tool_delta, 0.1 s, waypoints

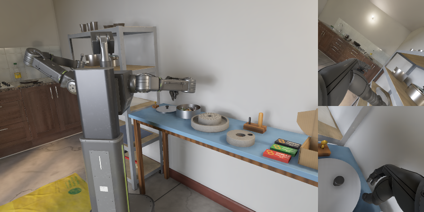R 102 449 1730, 13 99 8, 35 -13 93, 28, tips 13 19 105, 20 60 105, 5 60 105, -8 34 56, -18 33 50. L -624 133 1721, 20 15 97, 97 6 -22, 81, tips 13 10 103, 18 -89 104, 3 -89 105, -11 -90 102, -24 -88 86. Base. Camera 556, -1 28 96, 100 5 0

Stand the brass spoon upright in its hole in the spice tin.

R611531493500499500501t500500500i501501500m500501500r500500500l500500499 L500500499500500500500 B500500500
